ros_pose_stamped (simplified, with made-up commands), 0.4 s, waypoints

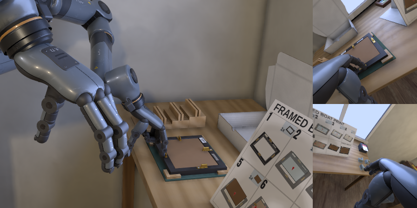R 528 -275 341, 0 0 -100, 100 0 0, 96, tips 17 -13 122, 29 106 123, 6 107 125, -18 107 121. L 406 285 45, -13 -11 -99, -75 -63 17, 58, tips 17 4 124, 28 -96 125, 6 -44 75, -13 -40 66. Base. Camera 788 -700 587, -32 88 -35, 93 36 5
right_pose: {position: {x: 0.5281, y: -0.2746, z: 0.3408}, orientation: {x: -0.707, y: -0.707, z: 0.000, w: 0.000}}
right_gripper: {position: 0.0960}
right_thumb: {thumb_x: 0.0168, thumb_y: -0.0127, thumb_z: 0.1219}
right_index: {index_x: 0.0291, index_y: 0.1060, index_z: 0.1235}
right_middle: {middle_x: 0.0056, middle_y: 0.1070, middle_z: 0.1246}
right_ring: {ring_x: -0.0180, ring_y: 0.1068, ring_z: 0.1211}
left_pose: {position: {x: 0.4059, y: 0.2850, z: 0.0451}, orientation: {x: 0.903, y: -0.420, z: -0.036, w: 0.078}}
left_gripper: {position: 0.0579}
left_thumb: {thumb_x: 0.0167, thumb_y: 0.0042, thumb_z: 0.1236}
left_index: {index_x: 0.0281, index_y: -0.0965, index_z: 0.1247}
left_middle: {middle_x: 0.0056, middle_y: -0.0440, middle_z: 0.0748}
left_ring: {ring_x: -0.0131, ring_y: -0.0399, ring_z: 0.0663}
base: {forward: 0.0000, left: 0.0000, turn_left: 0.000}

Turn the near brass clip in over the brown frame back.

right_pose: {position: {x: 0.5282, y: -0.2744, z: 0.3412}, orientation: {x: -0.707, y: -0.707, z: 0.000, w: 0.000}}
left_pose: {position: {x: 0.4233, y: 0.3066, z: 0.0431}, orientation: {x: 0.904, y: -0.418, z: -0.034, w: 0.080}}
left_gripper: {position: 0.0584}
left_thumb: {thumb_x: 0.0168, thumb_y: 0.0045, thumb_z: 0.1235}
left_index: {index_x: 0.0276, index_y: -0.0966, index_z: 0.1246}
left_middle: {middle_x: 0.0056, middle_y: -0.0439, middle_z: 0.0747}
left_ring: {ring_x: -0.0130, ring_y: -0.0399, ring_z: 0.0671}
base: {forward: 0.0001, left: 0.0000, turn_left: -0.001}
